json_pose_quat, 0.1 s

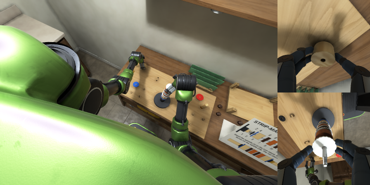R 467 -2 285, 4 22 -97, -99 17 0, 52, tips 0 -35 145, 12 34 147, -12 34 147. L 706 327 47, 16 -28 -95, 87 50 0, 46, tips 0 32 145, 12 -32 146, -12 -32 146. Base. Camera 87 31 911, 35 20 -92, 50 -87 0
{"right": {"position": [0.467, -0.002, 0.285], "rotation": [0.087, -0.639, 0.761, 0.074], "gripper": 0.052, "thumb": [0.000, -0.035, 0.145], "index": [0.012, 0.034, 0.147], "middle": [-0.012, 0.034, 0.147]}, "left": {"position": [0.706, 0.327, 0.047], "rotation": [0.142, 0.494, 0.854, -0.081], "gripper": 0.046, "thumb": [0.000, 0.032, 0.145], "index": [0.012, -0.032, 0.146], "middle": [-0.012, -0.032, 0.146]}, "base": [0.000, 0.000, 0.000]}

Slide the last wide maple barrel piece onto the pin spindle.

{"right": {"position": [0.467, -0.003, 0.269], "rotation": [0.120, -0.635, 0.756, 0.100], "gripper": 0.037, "thumb": [0.000, -0.027, 0.143], "index": [0.012, 0.027, 0.146], "middle": [-0.012, 0.026, 0.146]}, "left": {"position": [0.691, 0.309, 0.093], "rotation": [0.142, 0.498, 0.852, -0.082], "gripper": 0.031, "thumb": [0.000, 0.024, 0.143], "index": [0.012, -0.024, 0.146], "middle": [-0.012, -0.024, 0.145]}}
